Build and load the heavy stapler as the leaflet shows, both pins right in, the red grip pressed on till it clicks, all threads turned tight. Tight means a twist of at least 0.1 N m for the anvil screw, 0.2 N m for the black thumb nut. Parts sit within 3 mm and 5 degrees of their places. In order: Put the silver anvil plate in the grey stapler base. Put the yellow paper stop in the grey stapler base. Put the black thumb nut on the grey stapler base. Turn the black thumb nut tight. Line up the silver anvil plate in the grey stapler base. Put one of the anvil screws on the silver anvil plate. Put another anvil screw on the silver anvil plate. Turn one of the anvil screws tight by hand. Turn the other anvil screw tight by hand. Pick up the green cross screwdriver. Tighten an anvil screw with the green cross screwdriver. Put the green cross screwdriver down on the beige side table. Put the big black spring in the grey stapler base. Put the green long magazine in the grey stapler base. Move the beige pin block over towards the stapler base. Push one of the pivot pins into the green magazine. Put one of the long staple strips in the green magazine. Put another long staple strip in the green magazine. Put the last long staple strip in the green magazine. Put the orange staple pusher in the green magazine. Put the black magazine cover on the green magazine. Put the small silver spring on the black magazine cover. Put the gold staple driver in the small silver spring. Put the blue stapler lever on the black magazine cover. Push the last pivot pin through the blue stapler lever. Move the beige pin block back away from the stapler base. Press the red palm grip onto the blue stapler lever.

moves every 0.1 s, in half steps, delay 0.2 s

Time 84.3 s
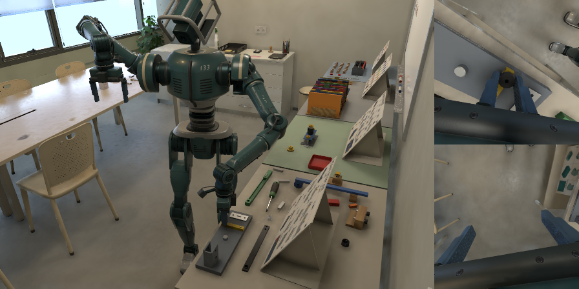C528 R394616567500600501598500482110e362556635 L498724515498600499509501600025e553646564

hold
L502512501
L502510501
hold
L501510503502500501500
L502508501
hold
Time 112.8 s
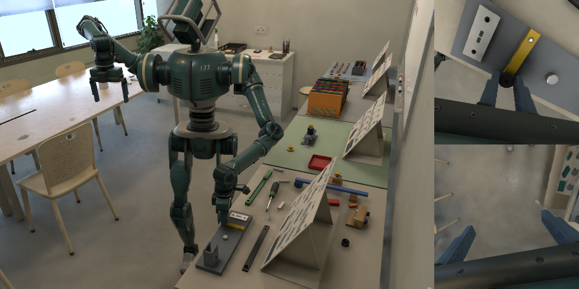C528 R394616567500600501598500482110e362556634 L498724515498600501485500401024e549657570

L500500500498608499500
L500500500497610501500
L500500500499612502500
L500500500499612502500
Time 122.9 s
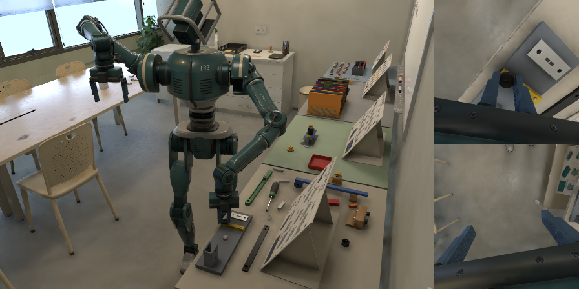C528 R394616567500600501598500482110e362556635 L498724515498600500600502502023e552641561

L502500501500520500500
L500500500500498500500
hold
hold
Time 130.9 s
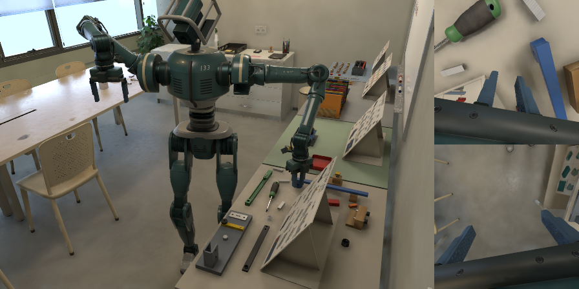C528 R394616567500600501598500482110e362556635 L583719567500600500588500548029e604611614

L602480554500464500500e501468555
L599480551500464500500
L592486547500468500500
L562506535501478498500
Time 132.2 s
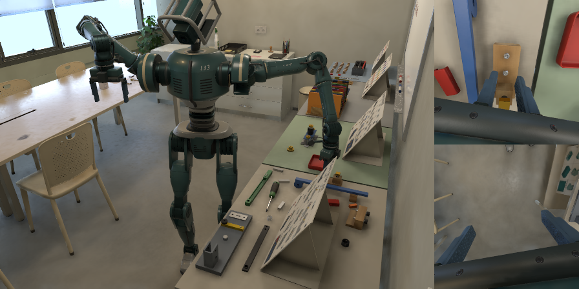C528 R394616567500600501598500482110e362556635 L618716586500600500560500580029e605601629

L506532496
L503526497
L503522499
L502520501
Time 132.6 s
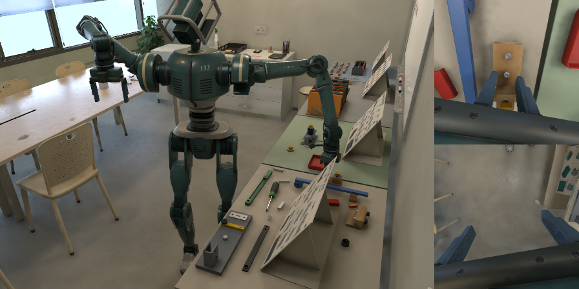C528 R394616567500600501598500482110e362556635 L618721585500600500560500580029e605604625

L500514500
hold
hold
L499498502498500499471
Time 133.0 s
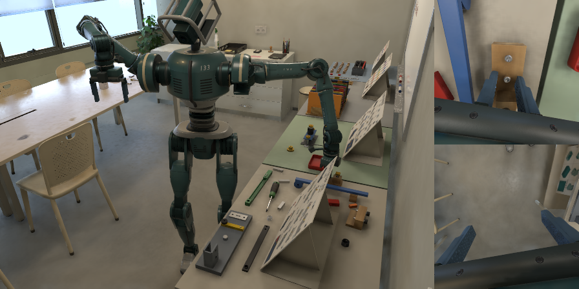C528 R394616567500600501598500482110e362556635 L619726584500600500560500580029e605607622

L500500500
hold
L500500500
hold
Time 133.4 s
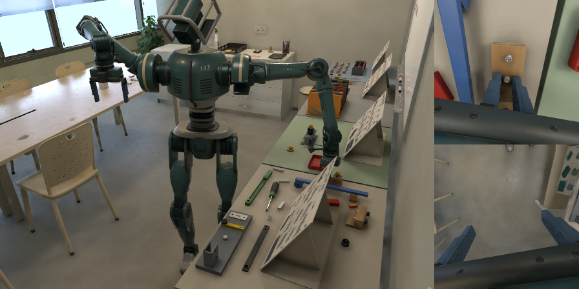C528 R394616567500600501598500482110e362556635 L619726584501600499560500580014e605606622

hold
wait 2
L498480499
L489462496500504500500
L460456487502516501500
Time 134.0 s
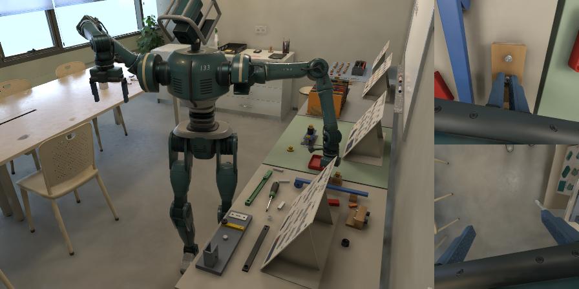C528 R394616567500600501598500482110e362556635 L619726584501600499560500580009e605606622

L428458475502528501500
L409468456500530500500
L397482441500528500500
L393492434502528501500
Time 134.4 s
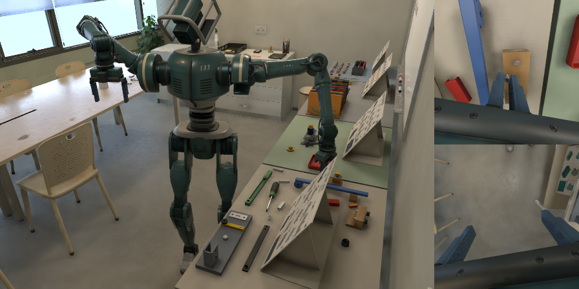C528 R394616567500600501598500482110e362556635 L613718582501600500567500574009e605601627

L395496430500530500500
L395500428499530502500
L397500429499526502500
L397500429500524500500
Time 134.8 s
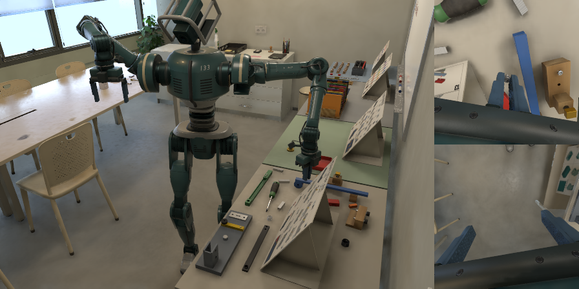C528 R394616567500600501598500482110e362556634 L590714569501600500582499558009e605607619

L397502429500524500500
L397502429500524500500e466546417
L397502429500526500500
L398500427500528500500
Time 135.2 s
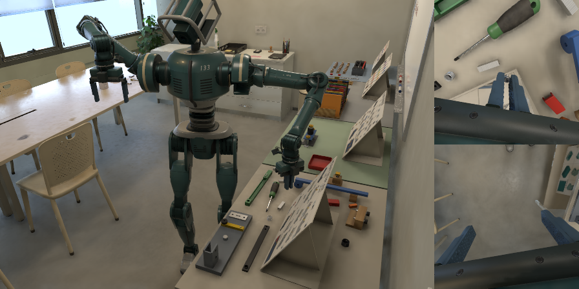C528 R394616567500600501598500482110e362556634 L564714552500600500592500538009e601619604

L396502430499528502500
L395502430497532501500
L397506435498538499500
L407510449500548500500
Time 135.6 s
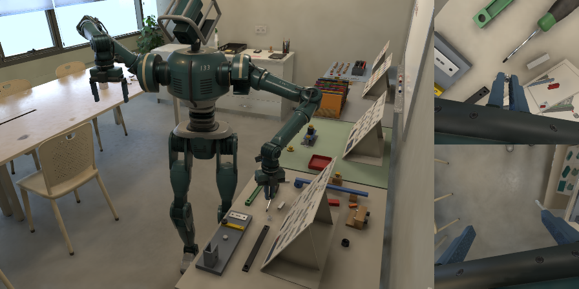C528 R394616567500600501598500482110e362556635 L541714536500600501598500518009e590628585

L423518466499552502500
L452530484499538502500
L480536496500520500500
L496526501
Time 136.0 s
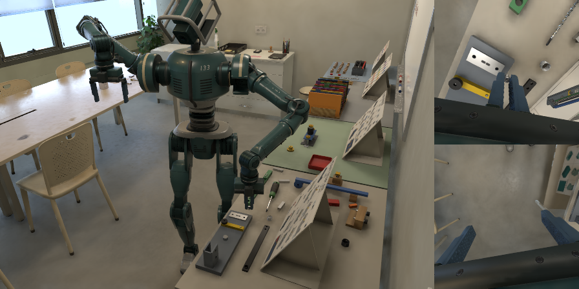C528 R394616567500600501598500482110e362556635 L521717524499600500599501484009e574634571

hold
hold
hold
L500502500
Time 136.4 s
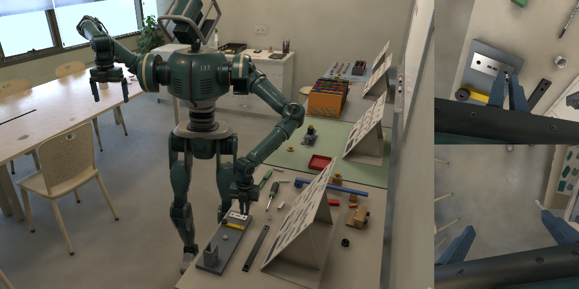C528 R394616567500600501598500482110e362556634 L518722524500600501597501475009e571637569

L497506501497500501500
L497510501
L498512499
L498512499
L500510500
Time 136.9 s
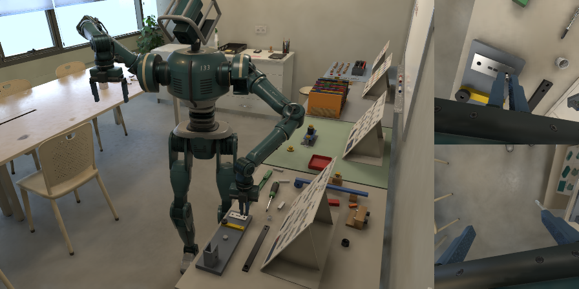C528 R394616567500600501598500482110e362556635 L518723524499600499597501475009e571638570

L502510501
L502510501
L500508500
hold
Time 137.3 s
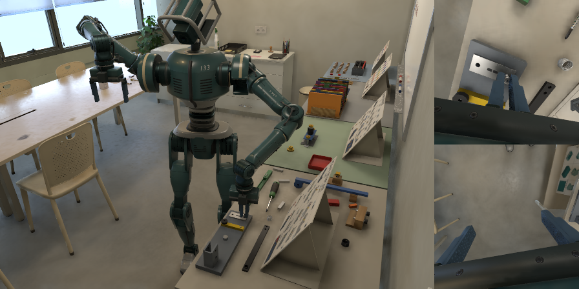C528 R394616567500600501598500482110e362556635 L518725524499600499597501475009e570639569

L500500500
hold
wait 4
L499500502500500500512
hold
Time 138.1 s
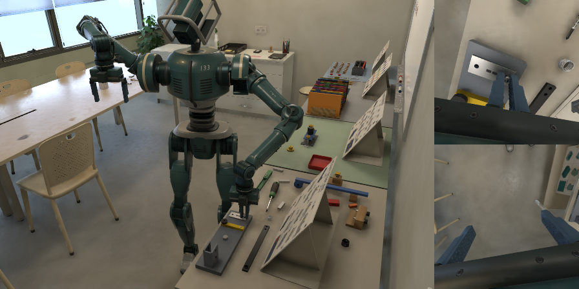C528 R394616567500600501598500482110e362556635 L518726524499600499597501475009e570639569

hold
hold
hold
hold
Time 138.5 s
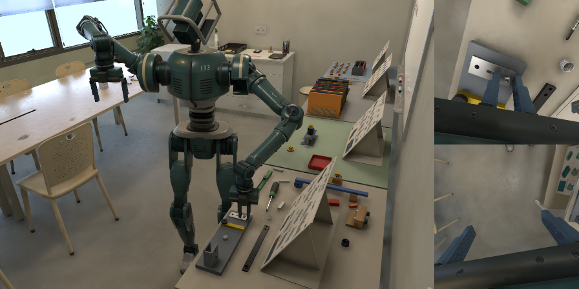C528 R394616567500600501598500482110e362556635 L518726524499600499597501475021e570639570

L509478505500496500508
L522460516500488500500
L555476539500472500500
L585504563500458500500
L598516574502452501500
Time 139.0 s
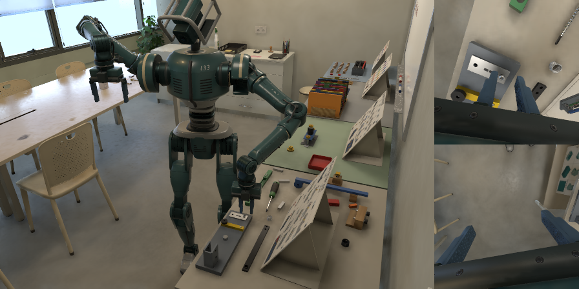C528 R394616567500600501598500482110e362556635 L521721526499600499598501482029e573637571

L599516572502452501500
L599510572502454501500
L600504573500456500500
L601496571500460500500
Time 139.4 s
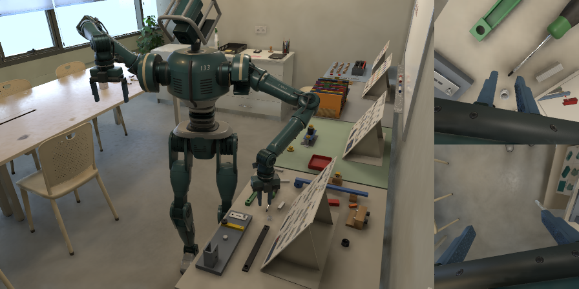C528 R394616567500600501598500482110e362556635 L543724542499600499598501518029e589632586

L601492571503464499500
L602486569503466499500
L602482569500468500500
L602480567500470500500
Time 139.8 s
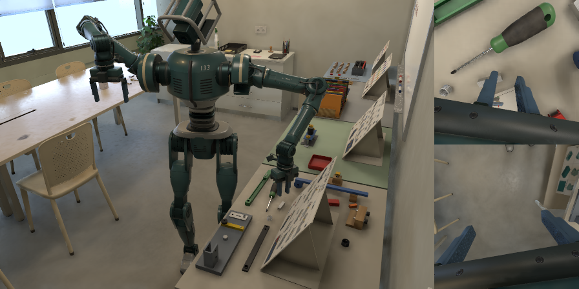C528 R394616567500600501598500482110e362556634 L563723556500600500590501543029e600621603

L600478566502472501500
L600476566500472500500
L600474566500472500500e501448561
L599474564502474501500e498454558
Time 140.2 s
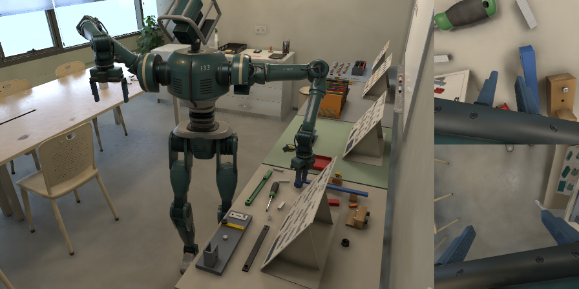C528 R394616567500600501598500482110e362556635 L588718573499600500576501565029e605607618

L591480557500476500500e496464545
L564502542501482498500
L533522521
L512520508500498500500
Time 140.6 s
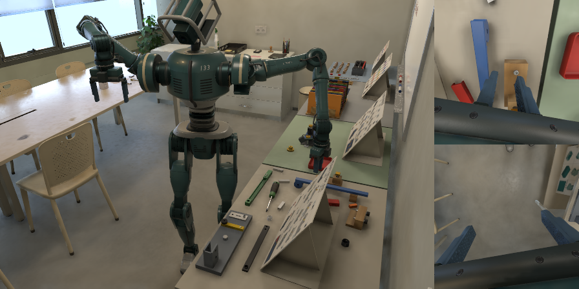C528 R394616567500600501598500482110e362556635 L609713587500600499562501578029e604597630

L503508503500498500500
hold
hold
L500514500
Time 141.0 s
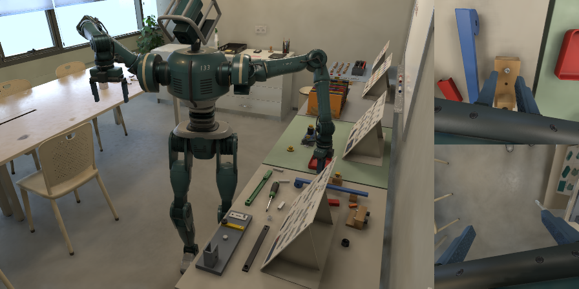C528 R394616567500600501598500482110e362556635 L611717588500600500560500580029e604598629

L500530500501502498500
L500532500
L500526500
L500522500
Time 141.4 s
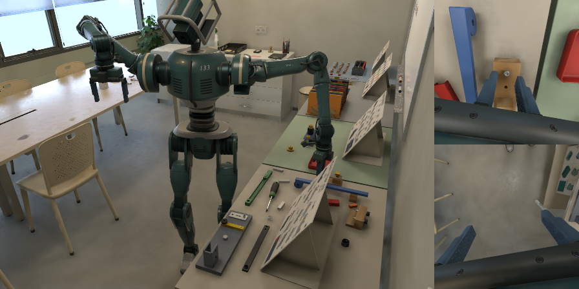C528 R394616567500600501598500482110e362556635 L611720588501600500560500580029e605600627

L499520502
L500512500
hold
hold
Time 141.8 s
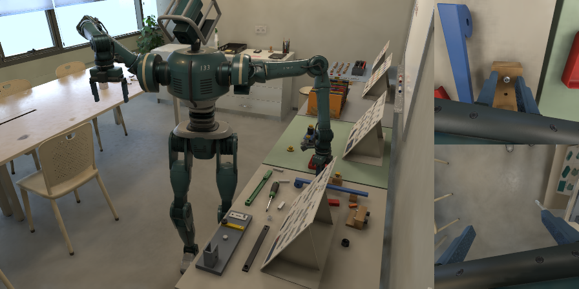C528 R394616567500600501598500482110e362556635 L611726589501600500560500580029e605603623

L500500500498500499470
hold
hold
hold
hold
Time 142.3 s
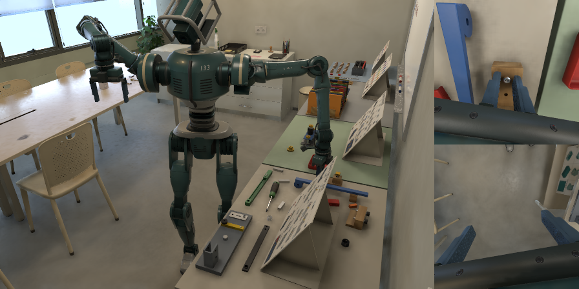C528 R394616567500600501598500482110e362556635 L611726588501600499560500580021e605604623

hold
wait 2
L498480499
L493460496502504501500
L470446484502518501500
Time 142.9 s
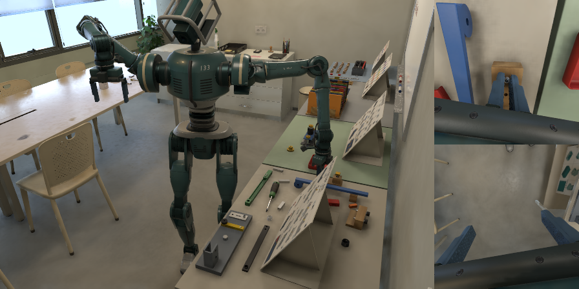C528 R394616567500600501598500482110e362556635 L611726588501600499560500580009e605604623

L443442469500530500500
L419452452500534500500
L401468442502534501500e502516486
L392482437502542501500e504536470
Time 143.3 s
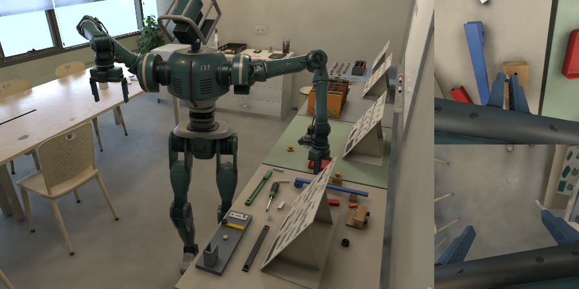C528 R394616567500600501598500482110e362556634 L604715585501600499570500572009e604598628

L390490437500550500500
L390496439500550500500
L390498437499546502500
L390500437501542503500
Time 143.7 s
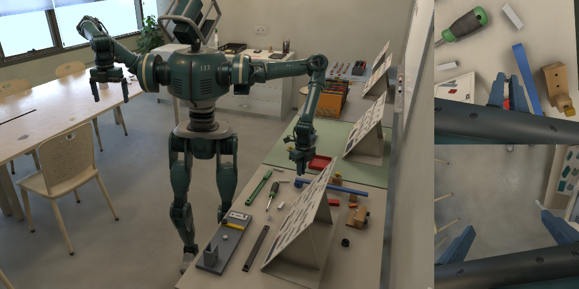C528 R394616567500600501598500482110e362556635 L581710571501600500589499546009e605604622

L390500437502542501500
L390500437500542500500
L390502437500542500500e455560412
L390502437499544502500e444550408
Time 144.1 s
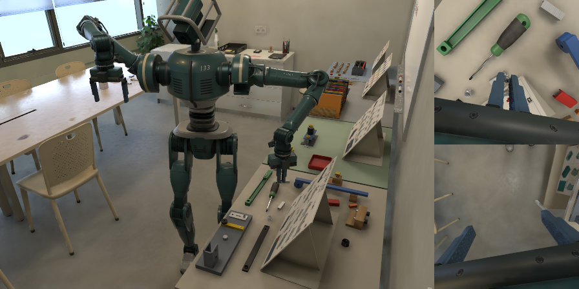C528 R394616567500600501598500482110e362556635 L557709557500600501599499513009e602618606

L390504437499548502500
L392508437500546500500
L392512437500544500500
L397526441499544502500
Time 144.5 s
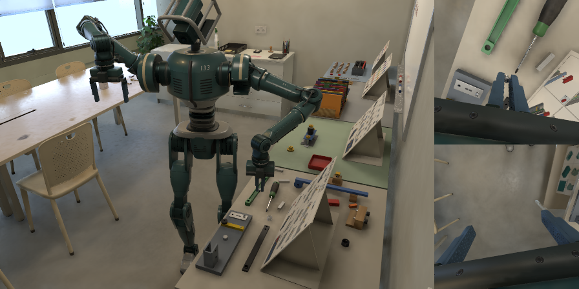C528 R394616567500600501598500482110e362556635 L533710543500600501598500479009e590630586

L409540449497542501500
L441548468498528499500
L475546486500512500500
L495530496
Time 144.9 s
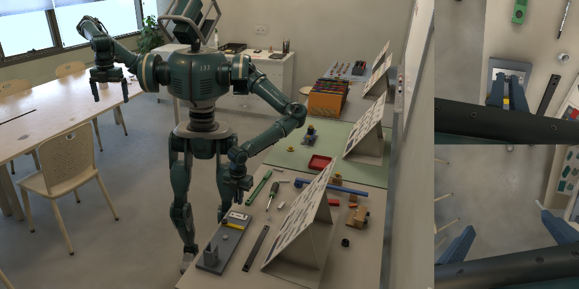C528 R394616567500600501598500482110e362556635 L510715531500600501585501448009e571639570

L500512500
hold
hold
hold
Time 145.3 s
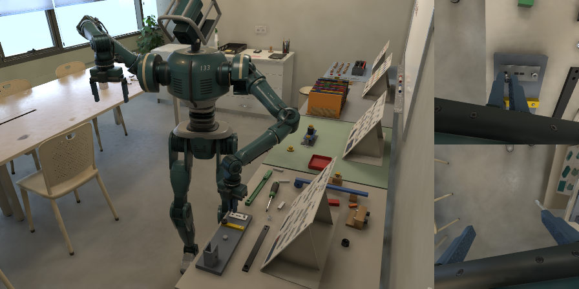C528 R394616567500600501598500482110e362556635 L507722529500600501582500443009e566642568

L501504503497500501500
L499508502
L499510502
L499510502
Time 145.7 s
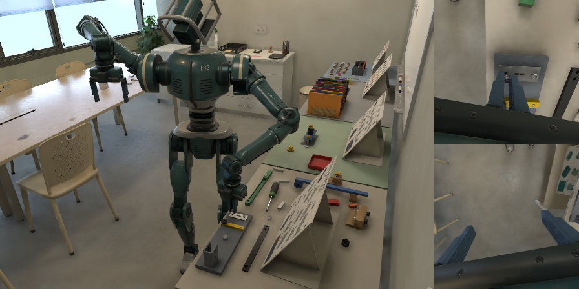C528 R394616567500600501598500482110e362556635 L507723529500600500583500444009e566642568

L499510502
L500510500
L500510500
L500510500
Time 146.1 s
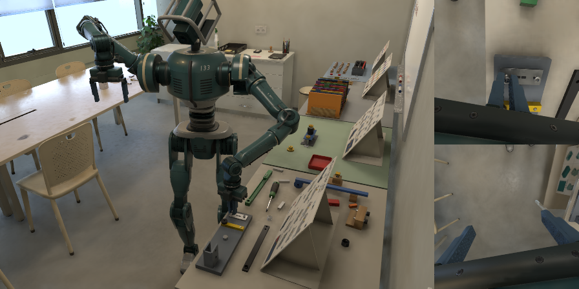C528 R394616567500600501598500482110e362556635 L506725529499600500583500444009e566643569

L500506500
hold
hold
L500502500500512500500
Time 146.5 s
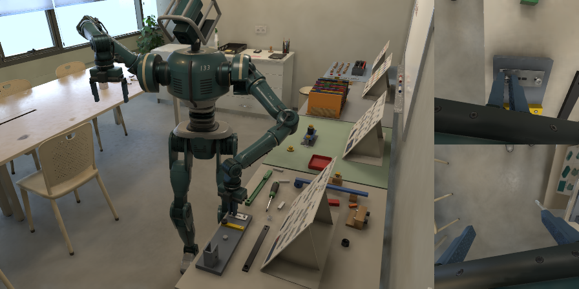C528 R394616567500600501598500482110e362556635 L506726529499600500583500444009e565644569

L500502500500522500511
L500502500500516500500
hold
hold
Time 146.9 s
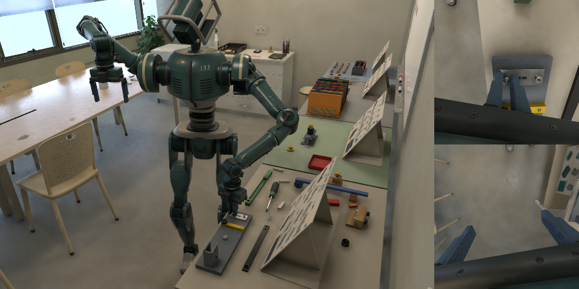C528 R394616567500600501598500482110e362556635 L506727529499600500577500436017e565643569

L500500500500492500500
L500500500500452500500
L500500500500408500500
L500500500500390500500
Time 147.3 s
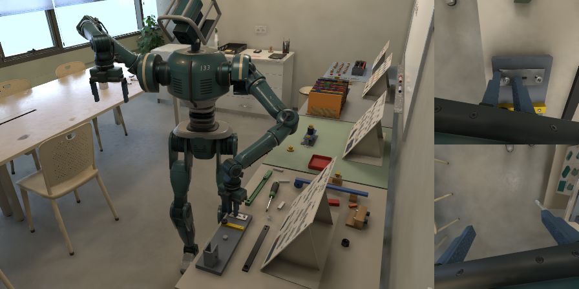C528 R394616567500600501598500482110e362556635 L506727529499600500581500441020e565643569

L499500502500386500500
L500500500500386500500
L500500500500386500500
L500500500498386499500
